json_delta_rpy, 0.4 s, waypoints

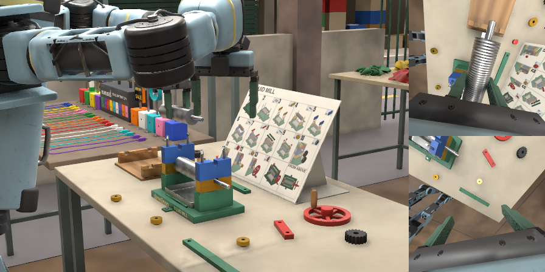R 398 -357 315, -1 0 -100, 70 -71 0, 106. L 526 116 219, -2 -4 -100, 100 1 -2, 43. Base. Camera -226 -1389 544, 47 85 -23, 87 -49 -2

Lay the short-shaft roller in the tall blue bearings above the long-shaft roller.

{"right": {"position": {"x": -0.3, "y": -0.2, "z": 0.3}, "rotation": {"roll": 0.0, "pitch": -0.1, "yaw": 0.0}}, "left": {"position": {"x": -26.6, "y": -120.6, "z": 14.8}, "rotation": {"roll": 1.1, "pitch": -0.1, "yaw": -0.4}, "grip": 0.30}, "base": {"forward": -0.1, "left": -0.2, "turn_left": 0.0}}
